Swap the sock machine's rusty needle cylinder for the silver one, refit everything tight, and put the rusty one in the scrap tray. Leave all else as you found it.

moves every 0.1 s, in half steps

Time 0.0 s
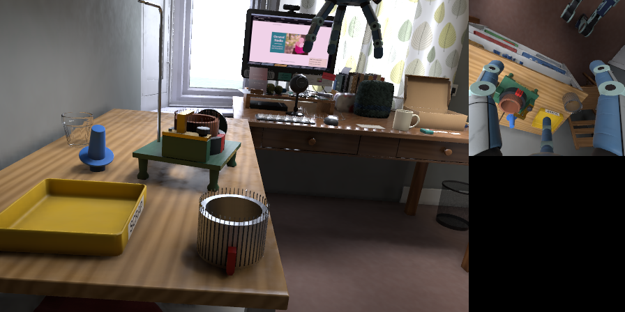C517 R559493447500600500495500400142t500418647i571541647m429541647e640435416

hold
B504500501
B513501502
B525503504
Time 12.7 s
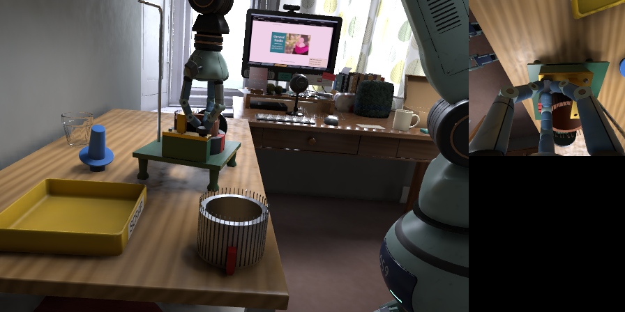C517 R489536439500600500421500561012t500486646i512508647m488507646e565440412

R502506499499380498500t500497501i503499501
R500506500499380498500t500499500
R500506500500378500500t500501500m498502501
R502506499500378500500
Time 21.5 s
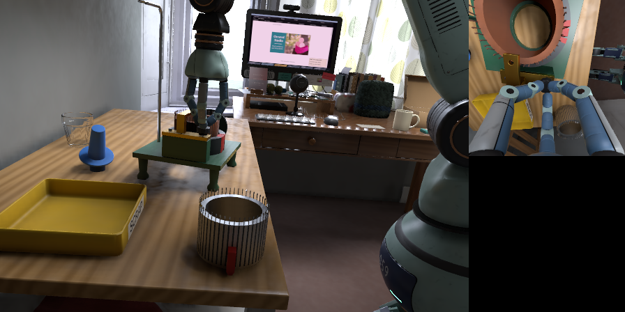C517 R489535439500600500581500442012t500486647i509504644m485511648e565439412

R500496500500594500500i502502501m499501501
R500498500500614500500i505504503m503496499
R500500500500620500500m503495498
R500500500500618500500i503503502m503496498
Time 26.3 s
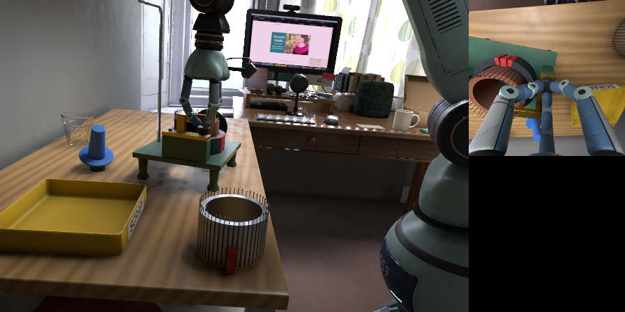C517 R489536439499600500457499410012t500486647i511508646m488507646e565439412

R501512502501376498500
R501512502500378500500i504498502
R501512502500378500500m497503503
R501512502502378499500i505498502
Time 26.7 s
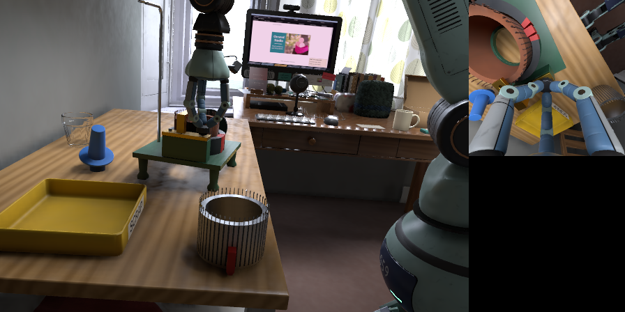C517 R489536439499600500543500410012t500486647i511508646m487507646e565439412

R498512501501380498500
R500512500499422498500
R501512502500470500500i505499502
Ri505499502m495504502
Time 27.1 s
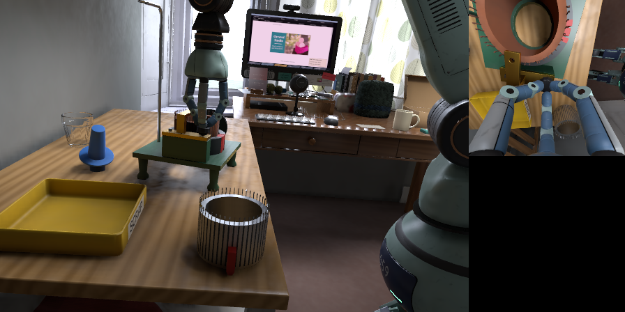C517 R489536439500600500585500447012t500486647i512507647m488507647e565440412

hold
Ri506499502
R501500502500504500500
R498488501500516500500t500495500i510501502m492506502
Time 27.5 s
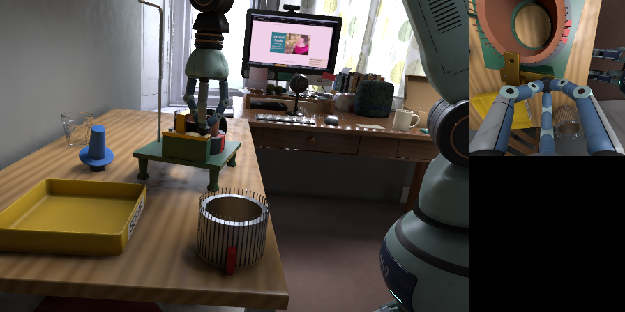C517 R489535439500600500583500444016t500486647i515506648m485509648e565439412

R498484501500552500500t500489500i516506501m486509501
R500488500500588500500i507506499m493504499
R500496500500606500500t500494500i502505499m498501499
R500500500500610500500i497502499m501498499
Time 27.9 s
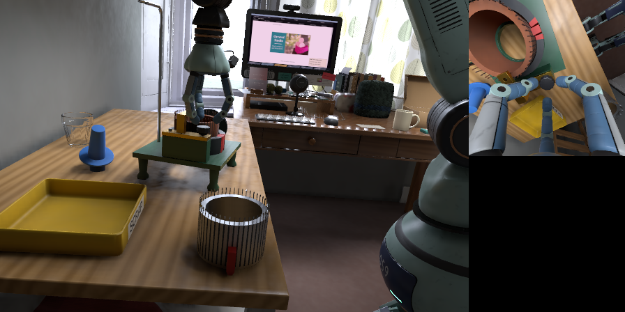C517 R489533439500600500533500406036t500475647i523512647m477514647e566439412

R500500500500610500500i498501499
R500500500500612500500m501499499
R500500500500610500500
R500500500500610500500
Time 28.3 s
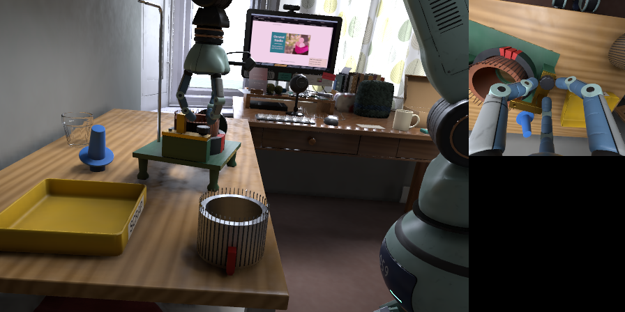C517 R489533439500600500453500412034t500475647i522513647m478512646e566439412

R500500500500612500500
R500500500500612500500
R500500500500612500500
R500502500500612500500
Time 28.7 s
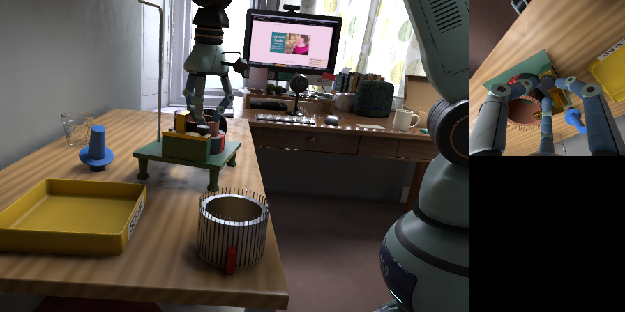C517 R489533439500600500406500466034t500475647i522513647m478512646e566439412

R500510500500612500500
R500520500500610500500
R500526500500612500500
R500524500500606500500t500505500i496498500m504498500
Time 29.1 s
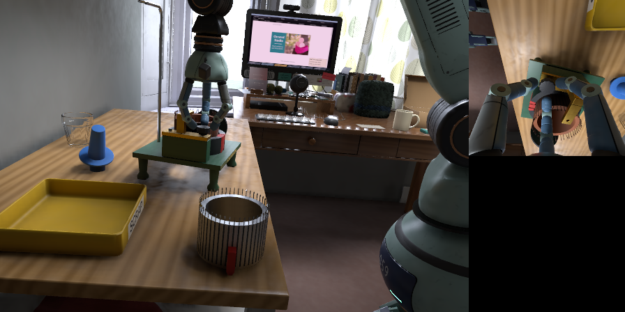C517 R489537439500600500412500547034t500475647i522513647m478512646e565440412

R500514500500568500500t500512500i490494500m510494500
R500506500500520500500t500507500i494497500m506497500
R500502500500464500500t500503498i496497498m504498498
R500502500500418500500t500507495i490494494m508495494
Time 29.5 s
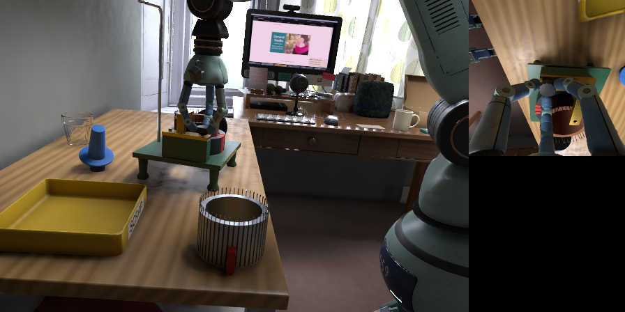C517 R489538439500600500422500562026t500479648i518512648m482510647e564440412

R500502500500396500500t500510494i487491492m512493492
R500500500500398500500t500508496i490493494m510495495
R500500500500432500500t500503499i497497499m504499499
R500500500500478500500t500499501i502501501m499501501
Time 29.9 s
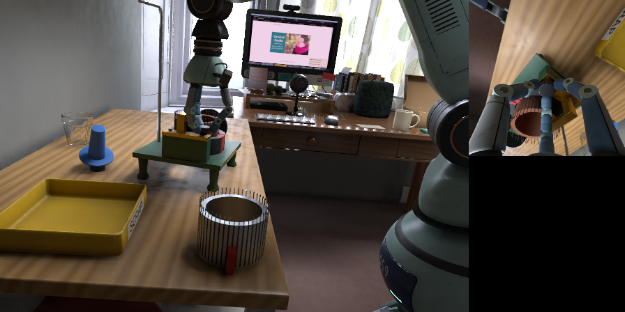C517 R489539439500600500400500500026t500479646i518512647m482510646e564440412

R500500500500534500500t500496501i503502501m497502501
R500500500500582500500t500496500i504502500m496502500
R500500500500604500500
R500500500500604500500t500506499i495496499m504498500
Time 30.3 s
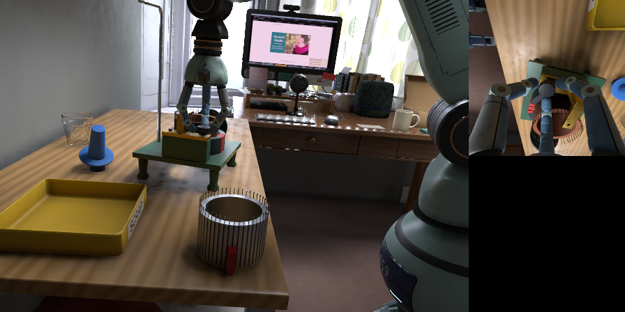C517 R489539439500600500417500555033t500475647i521513647m479512646e564440412

R501500502500568500500t500504500i498498499m502500500
R501500502500520500500t500505498i494495497m506497497
R500500500500464500500t500507497i489493495m510494495
R500500500500418500500t500510495i486492493m513493494
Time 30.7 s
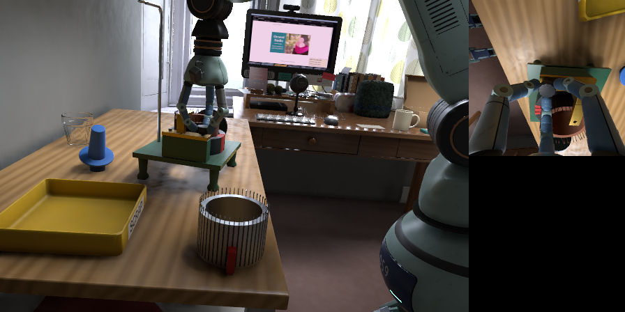C517 R489539439500600500417500555025t500479646i518510646m482510645e564440412

R500496500500396500500i487493494m511493495
R500492500500398500500m511494495
R500494500500434500500
R500498500500474500500
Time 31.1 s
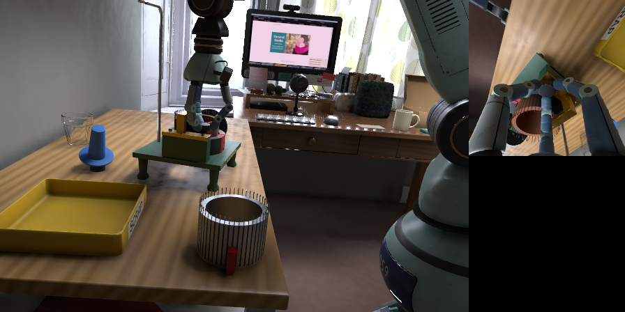C517 R489538439500600500400500499025t500480645i518510646m482509645e564440412

Rt500507497i489495495m509495496
Rt500505498i491496497m507496497
hold
hold
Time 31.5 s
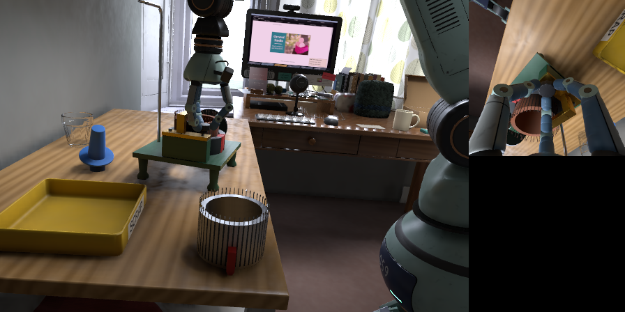C517 R489538439500600500400500499025t500480646i518511646m482509646e564440412

Rt500506498
R500504500
hold
hold
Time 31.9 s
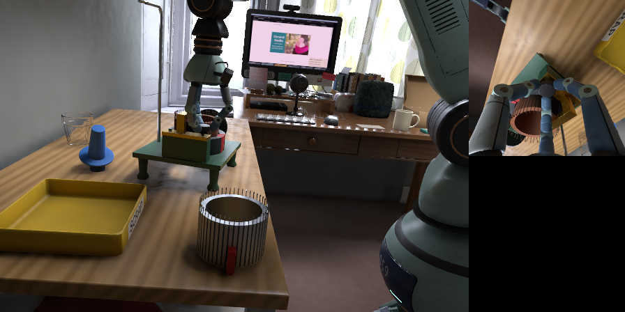C517 R489538439500600500400500499025t500480646i518511646m482509646e564440412

hold
R503478495
R509462487
R526480466
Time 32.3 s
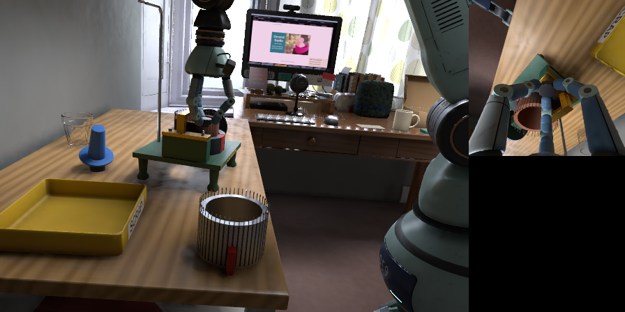C517 R491533437500600500400500499025t500480646i518511646m482509646e567439411

R542510441
R554544423
R561568417i491494496m508496497
R558580422
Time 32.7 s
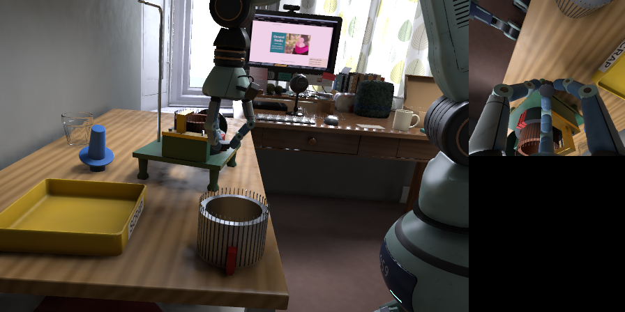C517 R502544420500600500400500499025t500480646i518510646m482510646e574435406

R548584433t500508497i489494495m510495496
R535586453t500509496i488493494m511495495
R520582474m512494495
R509572489
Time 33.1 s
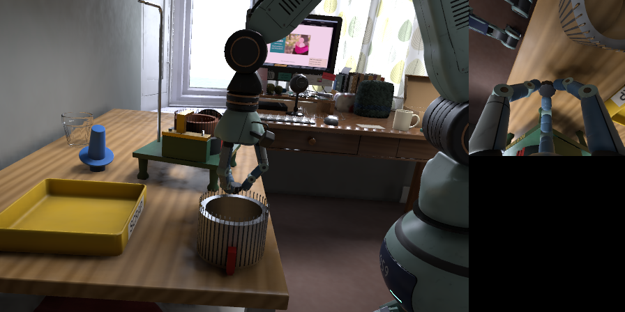C517 R509563411500600500400500499025t500480646i518510646m482510646e570437405

R503560495
R500544500i487493493
R500530500t500507497i489494495m510495496
R500516500t500505498i492496496m508496497
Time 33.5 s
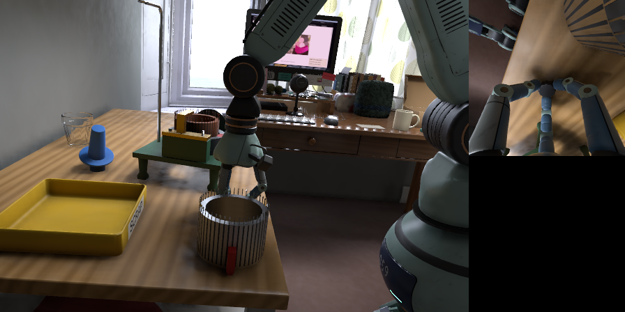C517 R509571411500600500400500499025t500480646i518510646m482510646e563440405

hold
Rt500507498i490495496m509496496
Rt500508497i489494495m511495495
R500500500t500509496i488493494m512494494
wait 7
Rm511495495
Rt500504499i494497498m505497498
R500502500t500499500i501500500m499500500
Rt500498500i502501500m498501500
R500498500t500496500i504502500m497502500
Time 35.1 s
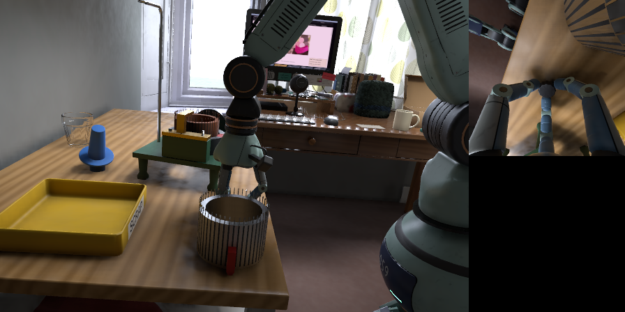C517 R509571411500600500400500499028t500478646i520511646m480510646e563440405

R500478500t500496500m497502500
R500450500500498500500m497502500
R497418503500496500500t500497500i502501500m497502500
R492396508500494500500t500500501i500500501m500501500
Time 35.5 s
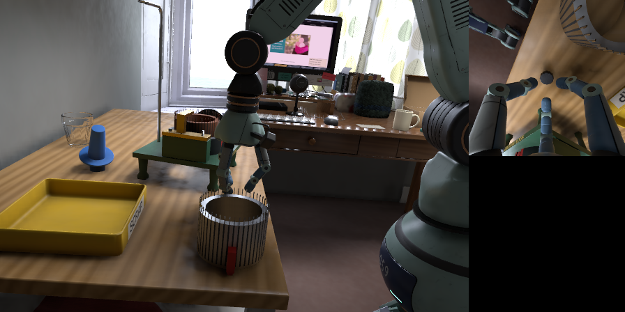C517 R508561411500600500400500498035t500474646i522513646m477512646e570437405

R479388522500492500500
R462390535500488500500
R445406550500486500500m500500501
R430420564501484498500t500499500
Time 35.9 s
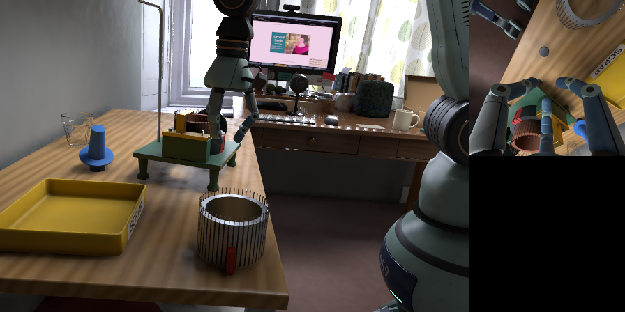C517 R500535420499600500401499488035t500475647i522513647m478513646e577434405

R421436575501482498500
R418450578500482500500
R421462577500484500500
R430476569500486500500i501500500
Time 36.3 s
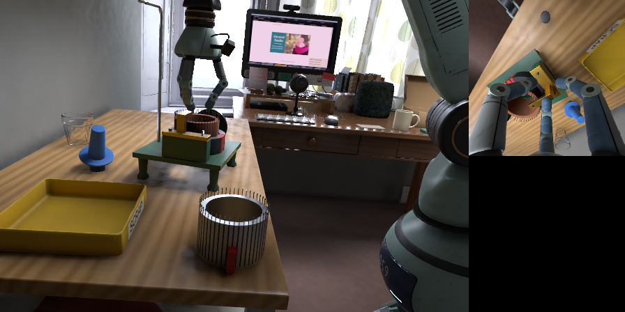C517 R483525436501600499403500475036t500474647i522513647m477513647e565439411

R447500550502486501500
R469518531502488501500
R487518514
hold
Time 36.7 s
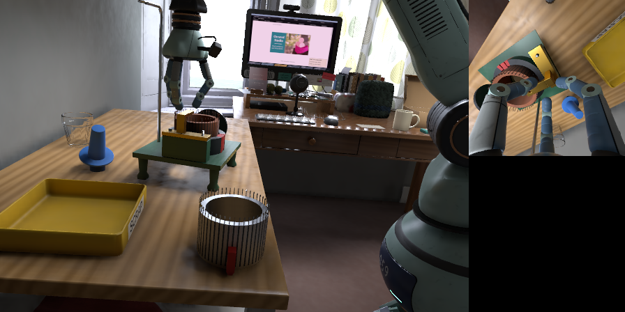C517 R477527442500600500405500469036t500474647i523513647m477513647e557444415

hold
hold
R499514498t500503499i496498499m504498499
R498528499t500508497i490495496m509495496
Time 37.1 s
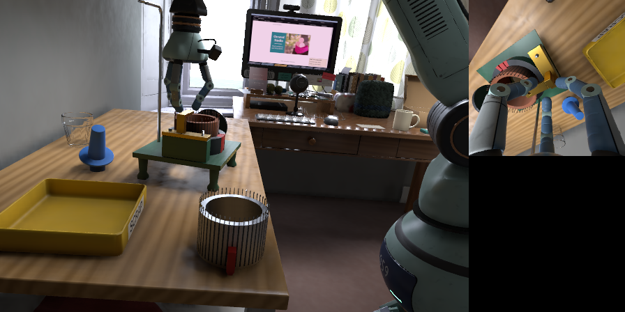C517 R477529442500600500405500469033t500475646i521512647m479512646e557445415

R498536501t500504498i495498498m504498498
R500532500t500499501i502501501m498501501
R502526499
R500516500t500502502i499499502m501499502
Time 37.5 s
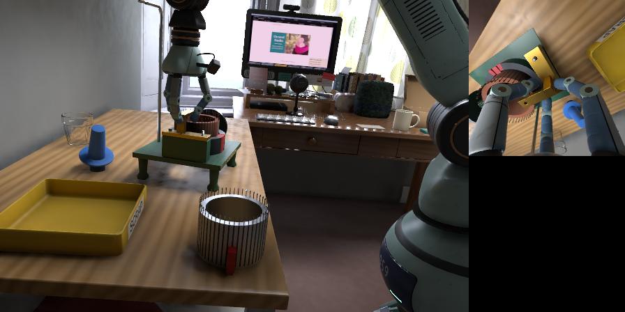C517 R477535442500600500405500469030t500477646i520511646m480511646e556446415

R500508500t500504500i496498500
Rt500506500i495497500m504498500
Rt500502499i498499499m502499499
R500500500t500505498i494497497m506497497
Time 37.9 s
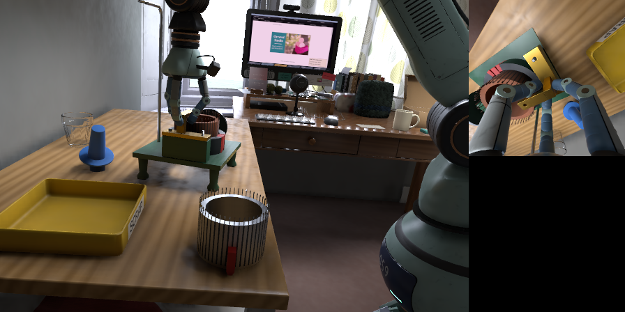C517 R477536442500600500405500469021t500482646i516509647m484509646e555446415

Rt500508496i488493494m511494494
Rt500512494i483490490m516491491
Rt500509496i487492493m512493494
Rt500506498i490495495m509496496
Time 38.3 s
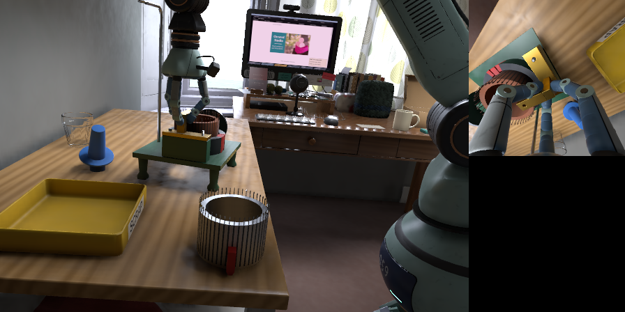C517 R477536442500600500405500469014t500485645i514508645m487507645e555446415

Ri489495495
Rt500507497i489494494m509496495
Ri488494494m510495495
R500498500i488493493
hold
Rt500508496i487493493m511495494
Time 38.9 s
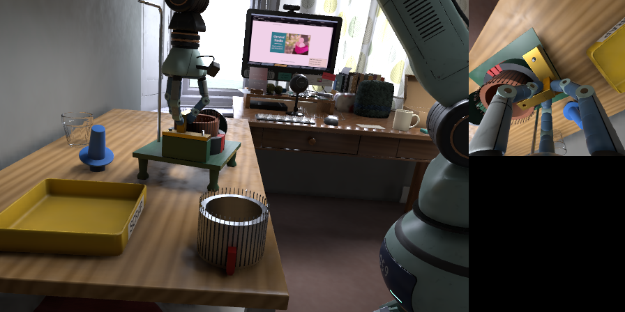C517 R477536442500600500405500469015t500485645i514508646m487507645e555446415

hold
Rm512494494
R500484500i486492492
R500458500t500509496m512494493
R501434496i485492492
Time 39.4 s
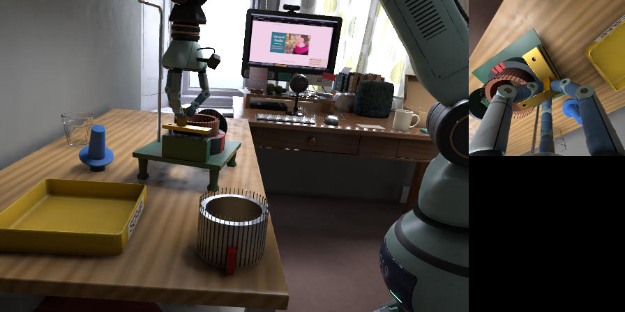C517 R477532442500600500405500469014t500485645i514508646m487507645e556445415

R500420485t500510495i484492491m513493492
R505426457
R510444421
R512476408m513494493
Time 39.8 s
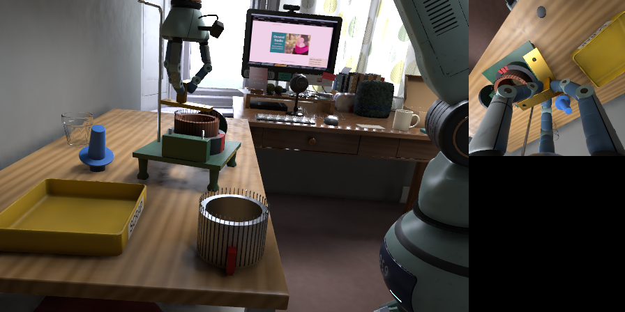C517 R478518433500600500405500469014t500485645i514507646m487507645e562441411

R513514418
R510558437
R506596455
R505614472
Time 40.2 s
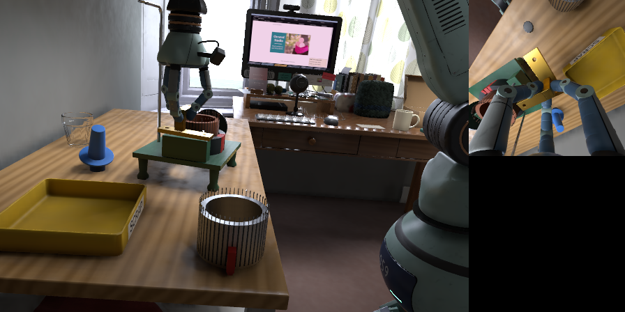C517 R480532418500600501405500469014t500485645i514508646m487507645e562441407

R504616484
R502604491
R501592496
R502576499
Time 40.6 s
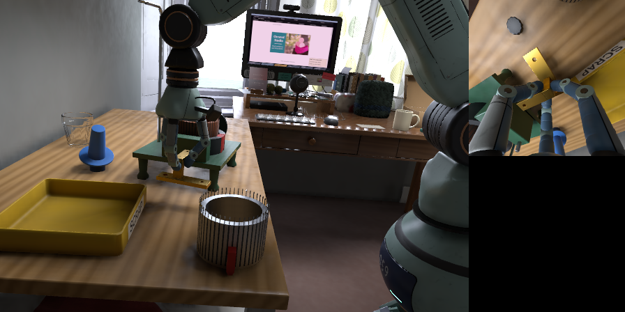C517 R480555416500600500405500469014t500485645i514508646m487507645e555446407

R502562501
R500546500
R500534500
R500520500
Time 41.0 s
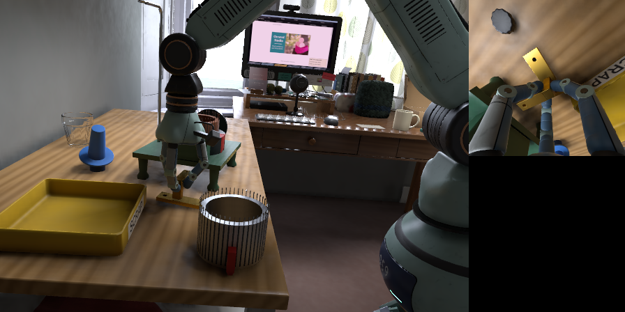C517 R480564416500600500405500469014t500485645i514508646m487507645e550450407

hold
hold
hold
R500500500t500505498i492496496m507497497
Rt500501500i499500500m501500500
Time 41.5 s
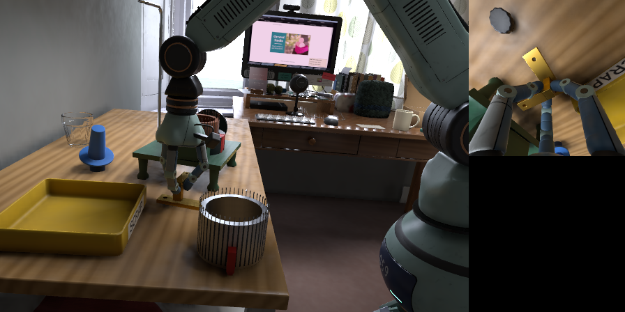C517 R480565416500600500405500469014t500485645i514508646m487507645e549450407

Rt500498500i502501500m498501500
R500496500t500496500i503502500m497502500
R500474500t500493500i505503500m494503500
R500444500t500493501i505503500m493504501
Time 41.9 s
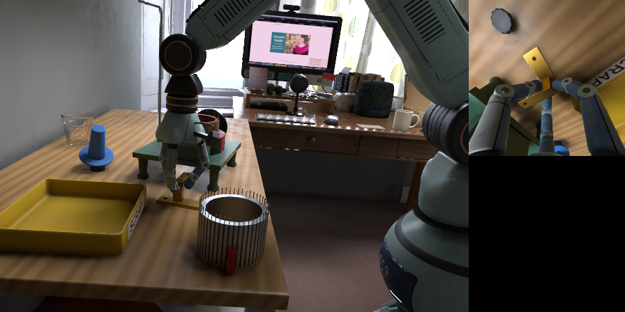C517 R480563416500600500405500469023t500480646i517510646m483509645e550449407

R500412500t500495501m494503501
R501388502500498500500t500493501i506504501m494504501
R500386515500492500500t500483500i515509500m485509500
R502398531499484498500t500473500i524514500m476514500
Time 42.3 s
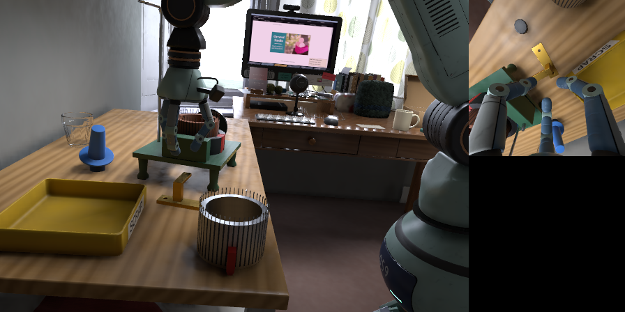C517 R480544416499600500405500468037t500473647i523513647m477513646e559442407

R503422564499478498500t500466500i530518500m469518500
R503450595500472500500t500469500i528517500m472516500
R502476615500468500500
R505494625499466498500m491505499
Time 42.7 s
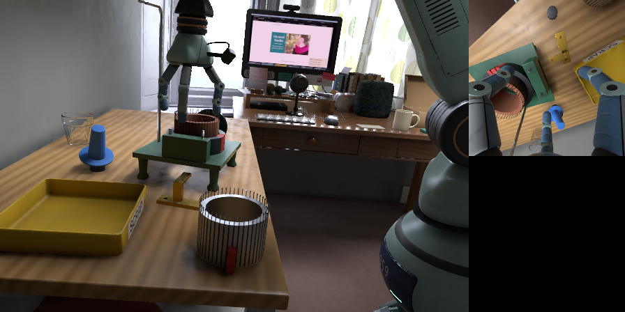C517 R481529436499600500414499449119t500432647i558534647m442533647e562441412

R506504623501466498500
R504508615502468499500
R504506590502472501500i501500500
R503504564502478501500
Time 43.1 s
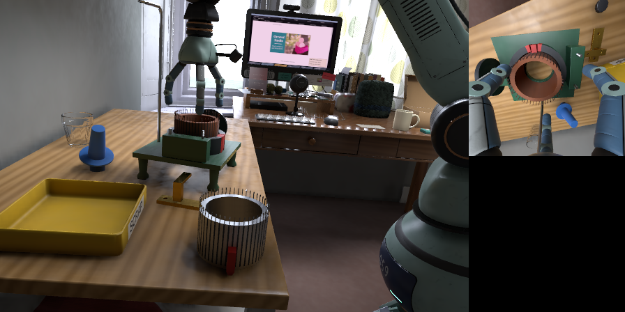C517 R483530460500600499429500430125t500430647i561536647m439535646e558446421

R502502531502486499500
R501502510
hold
hold
hold
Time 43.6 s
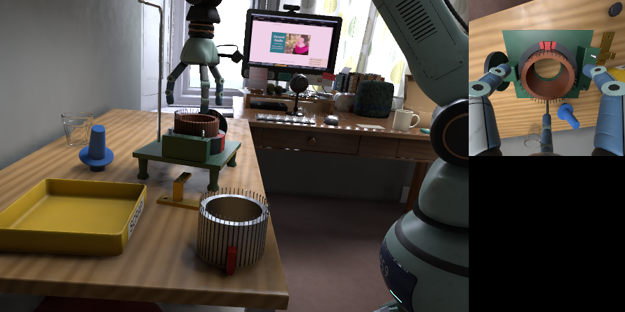C517 R483530464500600500433500426125t500429647i561536647m439535646e557447422

hold
R499500498
hold
hold
hold
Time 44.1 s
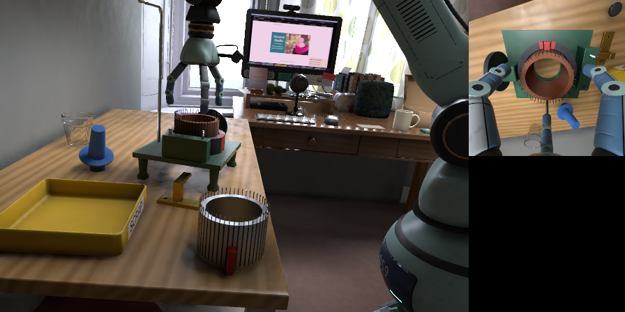C517 R483530464500600500433500426125t500429647i561536647m439535646e557446422

R499520498t500503500i497498501m504498501
R499540498t500510501i488493502m513492502
R499548498t500504501i496497501m506497501
R500546500t500510501i487492501m513492501
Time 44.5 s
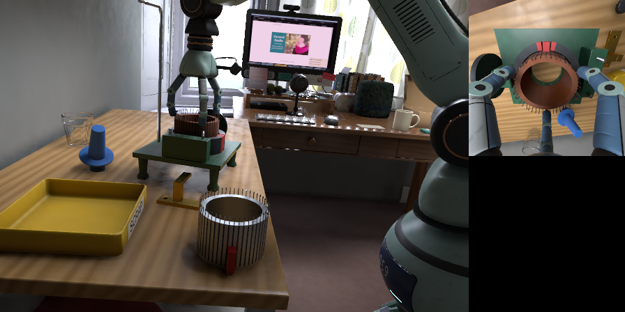C517 R483538463500600500433500426110t500436648i554531648m447531648e555448423

R502534499t500495499i506503498m493504498
R502522499i505503498m495503499
R500512500t500506500i491495500m512493500
R500504500t500523500i471484498m531482497
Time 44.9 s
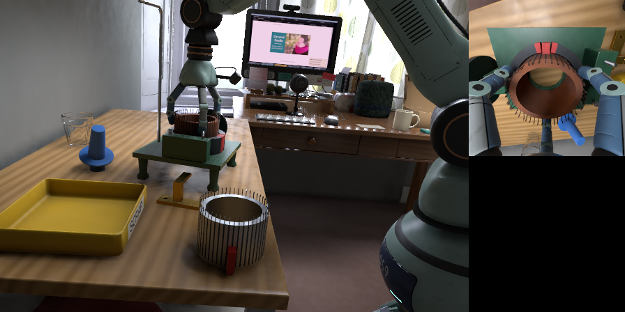C517 R483542463500600500433500426112t500434647i555532647m446531647e554449423

Rt500534497i459477492m541476491
Ri463479492
Rm538478491
Rt500529497
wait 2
R500500500500500500500
hold
R500484500
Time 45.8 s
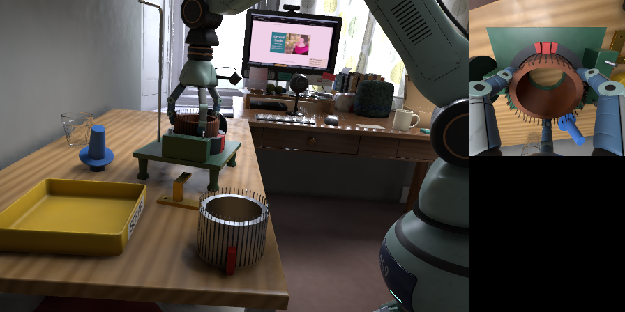C517 R483543463500600500433500426103t500439647i551530647m449530647e554449424

R500458500
R501428496
R502406491500504500500
R504414468500510500500
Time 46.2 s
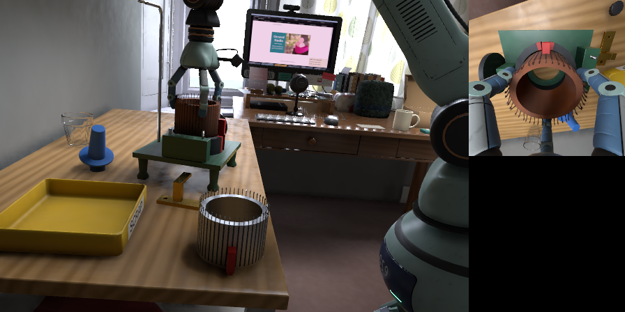C517 R483530462500600500432500427103t500439647i551530647m449530647e557446422

R507436434500514500500
R506458399500518500500
R498480378500520500500
R482496372500522500500
